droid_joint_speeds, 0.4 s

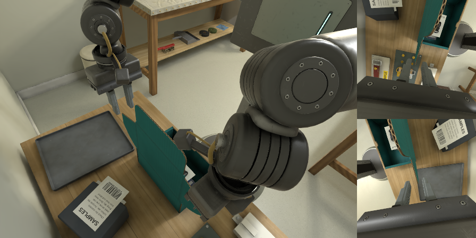R joints 111 20 -114 77 -71 26 -115, 615 -180 1075, 1 14 -99, 99 -11 -1, 29. L joints 111 5 -124 60 -65 39 -129, 650 120 1074, -2 -14 -99, -99 11 0, 25. Torso joints 782. Base. Camera 815 157 1468, -52 -40 -75, -68 73 8

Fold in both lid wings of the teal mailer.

[-0.14, -0.08, 0.01, 0.00, 0.09, -0.14, 0.09, 0.80, -0.13, -0.04, 0.05, 0.05, 0.08, -0.16, 0.12, 0.80, 0.000, 0.000, 0.000, 0.000]
